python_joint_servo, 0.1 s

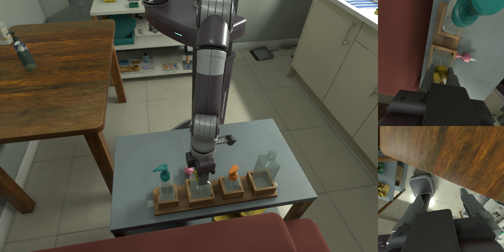R joints 38 13 17 106 0 44 -38, 345 -406 369, 0 0 -100, 0 -100 0, 94. L joints 40 67 12 61 1 39 -69, 453 513 133, 1 0 -100, -49 -87 0, 31. Torso joints 825. Camera 765 790 789, -48 -51 -72, -73 68 0
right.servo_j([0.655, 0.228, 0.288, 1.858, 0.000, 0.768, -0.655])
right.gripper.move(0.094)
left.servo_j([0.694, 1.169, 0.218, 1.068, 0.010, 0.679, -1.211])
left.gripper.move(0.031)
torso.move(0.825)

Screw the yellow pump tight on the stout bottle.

left.servo_j([0.690, 1.166, 0.221, 1.072, -0.002, 0.675, -1.186])
left.gripper.move(0.069)
